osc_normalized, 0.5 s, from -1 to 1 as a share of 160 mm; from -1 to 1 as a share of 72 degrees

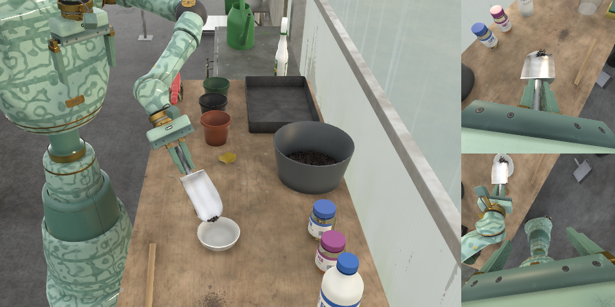R 437 -90 443, 0 0 -100, 0 -100 0, 110. L 583 50 174, 65 -5 -76, -35 -91 -24, 16. Camera 1295 -531 872, -56 59 -58, 72 69 1

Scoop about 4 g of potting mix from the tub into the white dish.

[0.000, 0.000, 0.000, 0.000, 0.000, 0.000, -1.00, 0.091, -0.069, 0.060, 0.021, 0.150, 0.063, 0.83]
